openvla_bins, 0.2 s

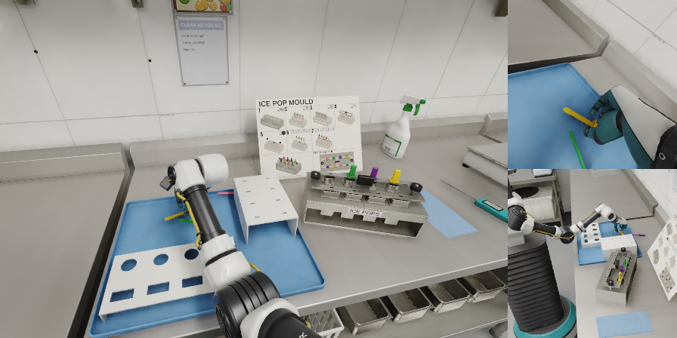R -215 120 750, -18 85 49, -61 -49 62, 12, tips 15 28 124, 15 66 125, 7 44 73, -10 40 66, -21 39 60. Base. Head -28 31. Camera 1446, 2 -84 -55

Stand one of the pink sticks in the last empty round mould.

137 112 117 128 128 128 31 128 128 128 128 128 128 128 127 128 128 128 128 128 128 128 128 128 128 128 128
